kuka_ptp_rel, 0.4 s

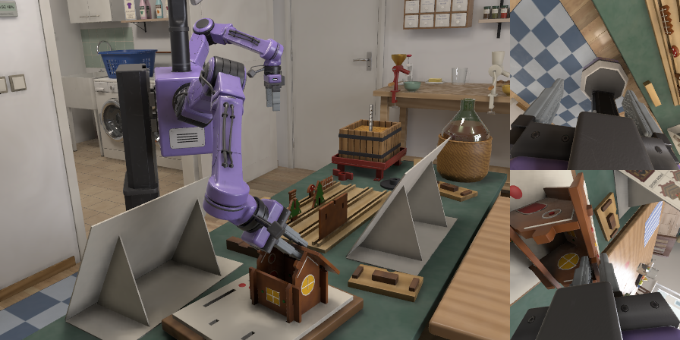R joints 158 59 -85 69 94 -95 150, 240 -781 171, 71 17 -69, 59 40 71, 17. L joints 154 46 41 122 -28 -87 77, 424 164 310, 0 -1 -100, -1 -100 1, 94. Torso joints 703. Camera -14 -1664 625, 18 94 -29, 98 -20 -4

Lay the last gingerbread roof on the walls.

R: PTP_REL {A1 3.70, A2 -2.18, A3 -4.97, A4 -0.65, A5 -1.85, A6 -5.30, A7 1.85}
L: PTP_REL {A1 -0.03, A2 0.06, A3 -0.04, A4 -0.01, A5 -0.05, A6 0.01, A7 -0.05}
